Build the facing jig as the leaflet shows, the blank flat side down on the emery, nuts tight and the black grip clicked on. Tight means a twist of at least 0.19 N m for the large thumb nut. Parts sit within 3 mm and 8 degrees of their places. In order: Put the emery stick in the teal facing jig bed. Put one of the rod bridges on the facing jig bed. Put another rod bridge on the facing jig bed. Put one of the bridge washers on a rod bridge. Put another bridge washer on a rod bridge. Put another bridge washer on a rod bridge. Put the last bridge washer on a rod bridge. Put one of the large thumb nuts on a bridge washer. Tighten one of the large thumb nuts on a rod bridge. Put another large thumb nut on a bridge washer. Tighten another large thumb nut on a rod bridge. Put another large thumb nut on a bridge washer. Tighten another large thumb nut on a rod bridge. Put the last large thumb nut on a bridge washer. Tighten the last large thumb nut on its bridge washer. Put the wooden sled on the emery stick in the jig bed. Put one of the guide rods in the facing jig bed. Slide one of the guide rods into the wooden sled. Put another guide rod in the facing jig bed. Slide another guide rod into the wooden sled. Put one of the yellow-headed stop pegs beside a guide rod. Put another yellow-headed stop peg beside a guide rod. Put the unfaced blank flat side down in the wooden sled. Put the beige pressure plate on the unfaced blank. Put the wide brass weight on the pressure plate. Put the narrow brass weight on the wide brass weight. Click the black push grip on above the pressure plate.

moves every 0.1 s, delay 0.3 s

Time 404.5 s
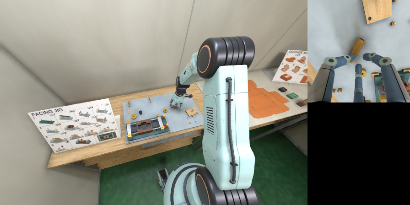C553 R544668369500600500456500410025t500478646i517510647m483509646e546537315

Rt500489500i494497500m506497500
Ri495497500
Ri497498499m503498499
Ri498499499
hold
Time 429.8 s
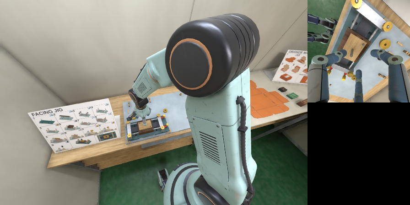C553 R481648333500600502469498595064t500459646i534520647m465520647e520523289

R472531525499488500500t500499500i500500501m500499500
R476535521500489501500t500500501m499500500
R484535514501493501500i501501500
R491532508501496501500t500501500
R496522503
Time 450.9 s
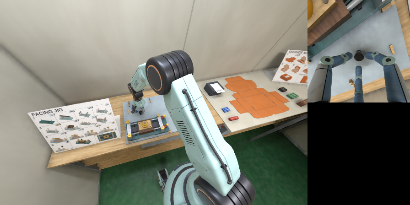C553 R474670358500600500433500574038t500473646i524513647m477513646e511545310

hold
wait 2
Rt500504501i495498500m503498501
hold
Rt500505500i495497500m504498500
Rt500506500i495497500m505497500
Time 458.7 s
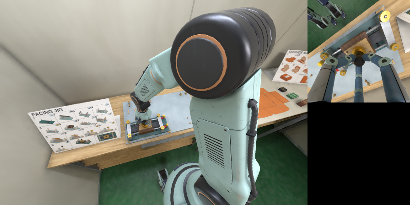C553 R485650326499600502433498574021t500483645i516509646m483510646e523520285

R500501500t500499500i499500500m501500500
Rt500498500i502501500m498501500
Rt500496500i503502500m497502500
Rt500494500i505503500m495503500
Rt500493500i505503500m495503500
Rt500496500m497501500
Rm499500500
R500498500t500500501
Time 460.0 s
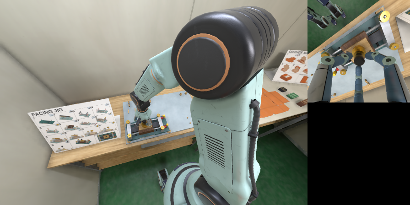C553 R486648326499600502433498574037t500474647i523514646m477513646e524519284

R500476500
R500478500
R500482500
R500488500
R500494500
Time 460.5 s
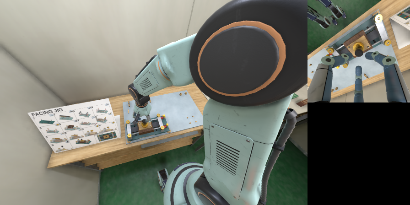C553 R486635326499600502433498574037t500474647i523514646m477513646e529514278

hold
hold
hold
hold
hold
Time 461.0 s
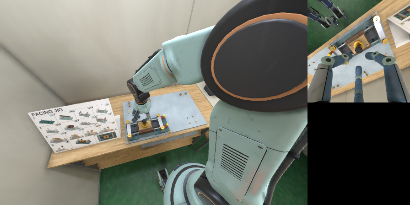C553 R486633326499600502433498574037t500474647i523514646m477513646e531513276

hold
hold
hold
hold
hold
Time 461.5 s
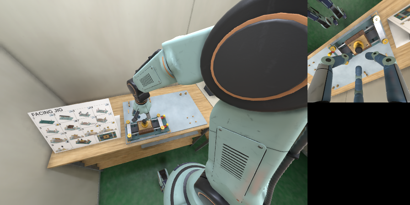C553 R486633326499600502433498574037t500474647i523514646m477513646e531514276

done
